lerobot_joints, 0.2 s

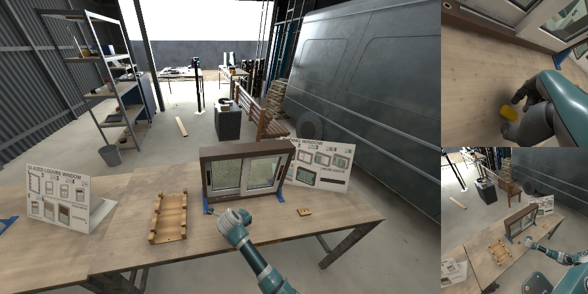R joints 9 12 -27 97 158 90 -118, 489 -159 21, -9 -11 -99, 77 -63 0, 20, tips 15 22 124, 15 72 125, 7 44 74, -9 40 66, -22 40 59. Torso joints 771. Base. Head -8 35. Camera 139 -15 750, 81 -11 -57, -14 -99 0
{"j1.pos": 9.3, "j2.pos": 12.0, "j3.pos": -27.1, "j4.pos": 96.5, "j5.pos": 158.0, "j6.pos": 90.3, "j7.pos": -118.4, "grip.pos": 21, "thumb_x.pos": 14.9, "thumb_y.pos": 22.3, "thumb_z.pos": 124.2, "index_x.pos": 15.3, "index_y.pos": 71.6, "index_z.pos": 125.4, "middle_x.pos": 6.5, "middle_y.pos": 43.6, "middle_z.pos": 73.9, "ring_x.pos": -9.5, "ring_y.pos": 40.0, "ring_z.pos": 65.9, "little_x.pos": -21.8, "little_y.pos": 39.9, "little_z.pos": 58.7, "t1.pos": 771.0, "forward.pos": 0.0, "left.pos": 0.0, "turn_left.pos": 0.0, "pan.pos": -8.1, "tilt.pos": 35.0}

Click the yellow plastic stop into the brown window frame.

{"j1.pos": 13.5, "j2.pos": 10.1, "j3.pos": -30.0, "j4.pos": 91.2, "j5.pos": 155.3, "j6.pos": 95.9, "j7.pos": -121.8, "grip.pos": 21, "thumb_x.pos": 15.6, "thumb_y.pos": 22.1, "thumb_z.pos": 124.2, "index_x.pos": 15.2, "index_y.pos": 71.8, "index_z.pos": 125.4, "middle_x.pos": 6.5, "middle_y.pos": 43.2, "middle_z.pos": 73.7, "ring_x.pos": -9.5, "ring_y.pos": 40.0, "ring_z.pos": 66.1, "little_x.pos": -20.7, "little_y.pos": 38.8, "little_z.pos": 59.5, "t1.pos": 771.0, "forward.pos": 0.0, "left.pos": 0.0, "turn_left.pos": 0.0, "pan.pos": -8.0, "tilt.pos": 35.0}
